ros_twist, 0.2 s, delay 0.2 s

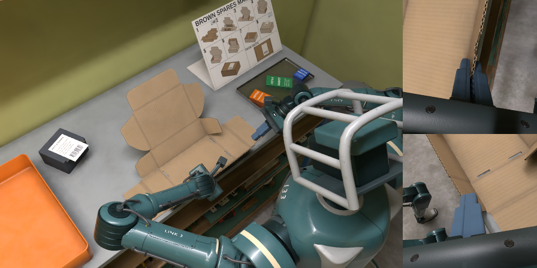R 403 -162 105, 21 65 -73, 96 -29 2, 0. L 396 50 50, 36 -49 -80, -92 -4 -39, 3. Base. Camera -92 493 1131, 48 -39 -79, -63 -78 1

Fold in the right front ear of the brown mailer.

right_twist: {linear: {x: 0.084, y: 0.026, z: -0.095}, angular: {x: 0.00, y: 0.00, z: 0.00}}
right_gripper: {position: 0.000}
left_twist: {linear: {x: 0.000, y: 0.000, z: 0.000}, angular: {x: 0.00, y: 0.00, z: 0.00}}
left_gripper: {position: 0.000}
cmd_vel: {linear: {x: 0.000, y: 0.000}, angular: {z: 0.00}}
